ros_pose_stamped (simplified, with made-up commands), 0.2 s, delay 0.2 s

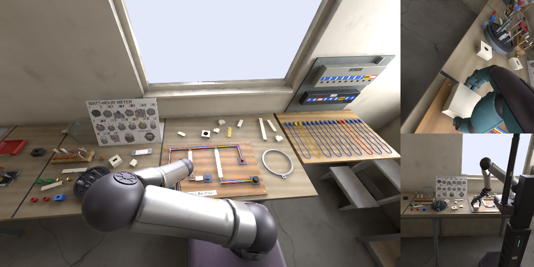R 280 309 907, 0 -1 -100, 0 100 -1, 51, tips 15 14 124, 24 80 125, 6 80 125, -10 42 56, -22 42 51. Base. Head -4 51. Camera 18 151 1672, 63 -5 -77, -7 -100 0
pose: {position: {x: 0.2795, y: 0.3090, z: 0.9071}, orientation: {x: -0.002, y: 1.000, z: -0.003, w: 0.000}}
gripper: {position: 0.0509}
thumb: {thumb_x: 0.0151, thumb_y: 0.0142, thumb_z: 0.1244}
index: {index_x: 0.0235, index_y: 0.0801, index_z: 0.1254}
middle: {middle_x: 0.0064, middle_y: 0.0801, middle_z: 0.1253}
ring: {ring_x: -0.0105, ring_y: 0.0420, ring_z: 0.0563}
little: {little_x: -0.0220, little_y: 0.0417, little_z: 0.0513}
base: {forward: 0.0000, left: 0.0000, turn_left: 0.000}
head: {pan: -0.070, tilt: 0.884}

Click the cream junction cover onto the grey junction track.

pose: {position: {x: 0.2798, y: 0.3097, z: 0.9015}, orientation: {x: 0.001, y: 1.000, z: -0.004, w: 0.006}}
gripper: {position: 0.0359}
thumb: {thumb_x: 0.0161, thumb_y: 0.0364, thumb_z: 0.1202}
index: {index_x: 0.0225, index_y: 0.0688, index_z: 0.1242}
middle: {middle_x: 0.0062, middle_y: 0.0682, middle_z: 0.1224}
ring: {ring_x: -0.0107, ring_y: 0.0422, ring_z: 0.0561}
little: {little_x: -0.0215, little_y: 0.0417, little_z: 0.0512}
base: {forward: 0.0001, left: 0.0000, turn_left: 0.000}
